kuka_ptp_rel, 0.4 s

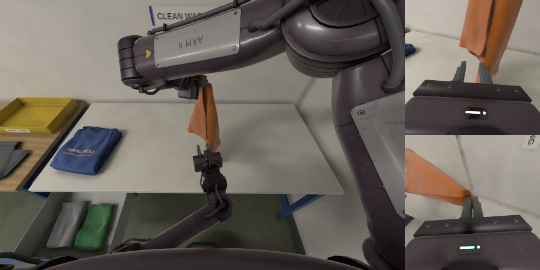R joints 129 -16 -123 75 -83 -4 103, 619 -4 1347, 72 -43 -55, 56 -12 82, 4. L joints 7 -4 -60 85 72 -22 -1, 534 -2 1078, 94 19 -29, 20 -98 0, 30. Torso joints 937. Base. Head 0 50. Camera 133 1 1644, 64 0 -77, 0 -100 0

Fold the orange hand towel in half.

R: PTP_REL {A1 -0.03, A2 -0.02, A3 -0.01, A4 0.04, A5 -0.01, A6 -0.03, A7 0.07}
R: GRIP(0.0)
L: PTP_REL {A1 2.28, A2 -0.21, A3 3.21, A4 -3.99, A5 -4.43, A6 -0.42, A7 3.18}
